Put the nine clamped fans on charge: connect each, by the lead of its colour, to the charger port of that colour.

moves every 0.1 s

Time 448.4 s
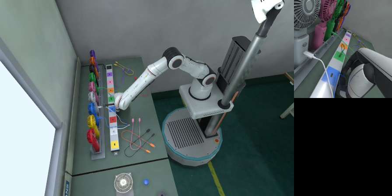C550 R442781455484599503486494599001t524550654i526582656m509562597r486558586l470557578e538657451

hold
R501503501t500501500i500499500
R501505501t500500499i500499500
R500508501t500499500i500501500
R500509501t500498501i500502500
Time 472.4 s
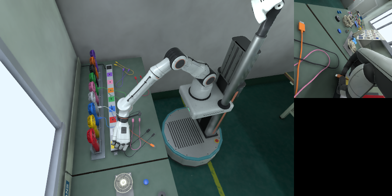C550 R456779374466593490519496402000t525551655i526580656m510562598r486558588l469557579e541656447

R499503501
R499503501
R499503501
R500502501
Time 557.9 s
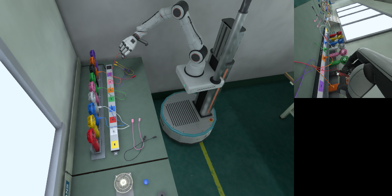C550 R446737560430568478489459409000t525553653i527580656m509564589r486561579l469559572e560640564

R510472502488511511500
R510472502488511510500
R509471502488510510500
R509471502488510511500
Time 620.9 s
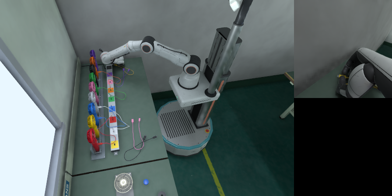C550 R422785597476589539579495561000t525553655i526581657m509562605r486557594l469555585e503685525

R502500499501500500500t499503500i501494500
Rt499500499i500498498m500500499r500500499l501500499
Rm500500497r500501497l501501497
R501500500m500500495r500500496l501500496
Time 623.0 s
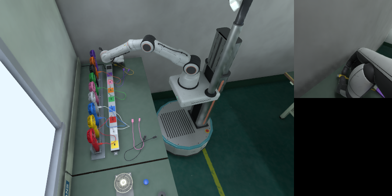C550 R422781597476589539579494561000t525552655i526580657m509562598r486558587l470557579e504682525

R501498498
hold
hold
hold
R503492491500499499500
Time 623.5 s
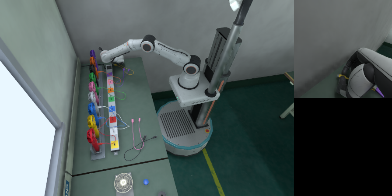C550 R422781597476589539579494561000t525552655i526580657m509562598r486558587l470557579e504682524

R505486483501496497500
R506486479504493495500
R506491480508490493500
R505494483511489491500
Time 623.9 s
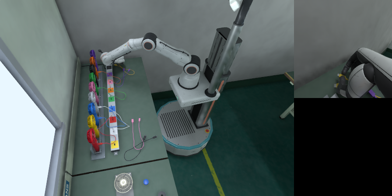C550 R424776589478588543571485568000t525552655i526580657m509562598r486558587l470557579e506675519

R504496486511488491500
R503497489511488492500
R504497491512488492500
R503497490512487492500
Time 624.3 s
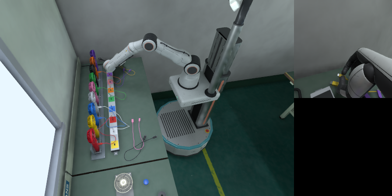C550 R426774585480582553554464576000t525552655i526580657m509562598r486558587l470557579e506673513

R503497491511487492500
R503497491511487492500
R503497492511487493500
R503497492510486493500
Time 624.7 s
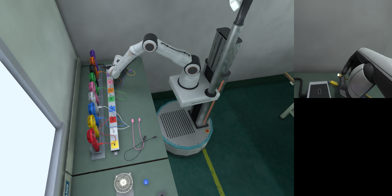C550 R427773582478576561535447577000t525552655i526580657m509562598r486558587l470557579e507671510

R504498492510486493500
R504498492509485494500
R503497491509485494500
R503497491509485494500
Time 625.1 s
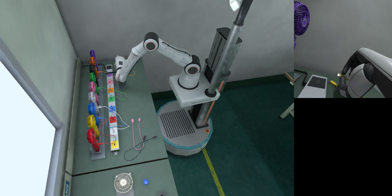C550 R427772579471569566512434574000t525552655i526580657m509562598r486558587l470557579e508668508

R503498491508484494500
R504497491507484494500
R504497491507483494500
R504496491506483495500
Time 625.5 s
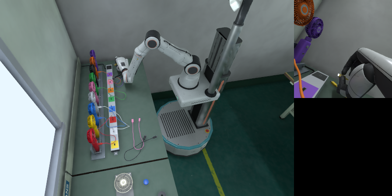C550 R428771574460564566484424564000t525552655i526580657m509562598r486558587l470557579e511664509

R504497491505483496500
R504497490504482497500
R504497490503481497500
R504496489503481498500
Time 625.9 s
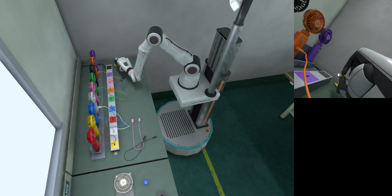C550 R428770570449562559466422553000t525552655i526580657m509562598r486558587l470557579e515659514

R504496489502481498500
R504496488501481499500
R505495488500481499500
R505496488500481500500
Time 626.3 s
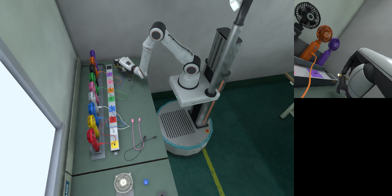C550 R429768563435563542449422536000t525552655i526580657m509562598r486558587l470557579e520655521

R504496489500480501500
R503496489499480501500
R504495488499480501500
R503495488499481501500
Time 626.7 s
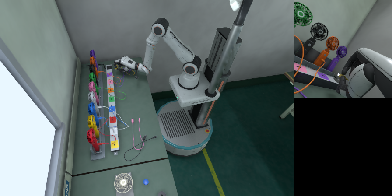C550 R430767556425562521441422520000t525552655i526580657m509562598r486558587l470557579e524654530

R503496489500481502500
R502496489500480502500
R503496489501480502500
R502495490502481502500
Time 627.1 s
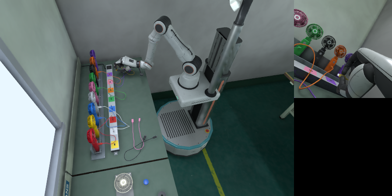C550 R431766549420561499439420502000t525552655i526580657m509562598r486558587l470557579e528655538

R502495490502481501500
R501496491503481501500
R501496491504481502500
R500496491505481501500
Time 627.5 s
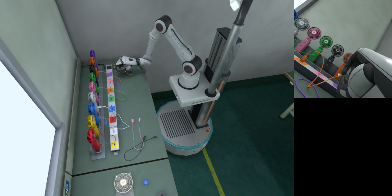C550 R432764543422559480444420481000t525552655i526580657m509562598r486558587l470557579e530657545

R499496492506482501500
R498497493507482501500
R496498495508483501500
R495499501509483502500
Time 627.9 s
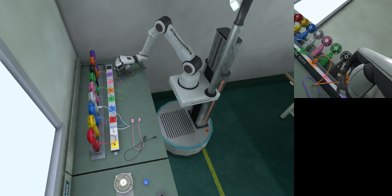C550 R431764539429562466453422458000t525552655i526580657m509562598r486558587l470557579e529659547

R494501505510484501500
R495502507511485501500
R496502506511485501500
R496502507512485500500
